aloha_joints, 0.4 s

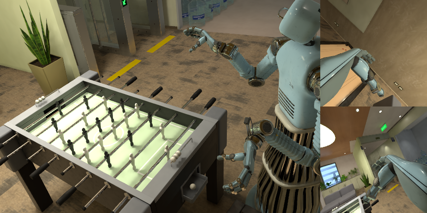R joints 7 32 19 141 152 77 -85, 447 -471 690, 93 -14 -33, 1 -91 42, 108, tips 16 23 126, 25 155 127, 7 155 127, -11 156 122, -28 156 103. L joints 2 15 -9 134 -41 -83 129, 486 316 499, 95 -15 -29, -10 -98 16, 108, tips 16 -23 126, 25 -155 127, 7 -155 127, -11 -156 122, -28 -156 103. Torso joints 422. Camera 718 1067 1393, -3 -81 -59, -99 12 -12
[0.042, 0.266, -0.165, 2.339, -0.718, -1.441, 2.253, 1.00, 0.016, -0.023, 0.126, 0.025, -0.155, 0.127, 0.007, -0.155, 0.127, -0.011, -0.156, 0.122, -0.028, -0.156, 0.103, 0.123, 0.555, 0.339, 2.465, 2.649, 1.348, -1.486, 1.00, 0.016, 0.023, 0.126, 0.025, 0.155, 0.127, 0.007, 0.155, 0.127, -0.011, 0.156, 0.122, -0.028, 0.156, 0.103, 0.422]

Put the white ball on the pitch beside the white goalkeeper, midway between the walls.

[0.038, 0.263, -0.164, 2.357, -0.729, -1.430, 2.259, 1.00, 0.016, -0.023, 0.126, 0.025, -0.155, 0.127, 0.007, -0.155, 0.127, -0.011, -0.156, 0.122, -0.028, -0.156, 0.103, 0.095, 0.622, 0.330, 2.484, 2.656, 1.381, -1.407, 1.00, 0.016, 0.023, 0.126, 0.025, 0.155, 0.127, 0.007, 0.155, 0.127, -0.011, 0.156, 0.122, -0.028, 0.156, 0.103, 0.379]
